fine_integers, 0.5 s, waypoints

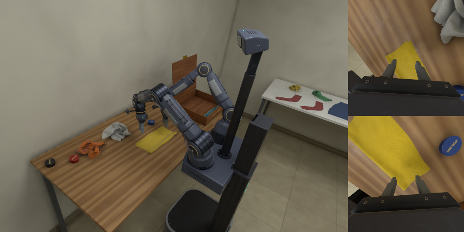R 465 -31 95, -6 2 -100, 80 -60 -6, 52. L 525 155 104, -28 17 -95, 77 -55 -32, 52. Base. Camera -261 1013 1006, 44 -71 -55, -80 -59 11
46468,-3101,9478,-27670,-13792,720,5196,52526,15472,10370,-25307,-13070,2464,5213,0,0,0

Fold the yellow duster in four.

44257,-674,9620,-29827,-9668,-875,5196,52472,13513,10503,-27840,-9224,3251,5215,4,-23,-1
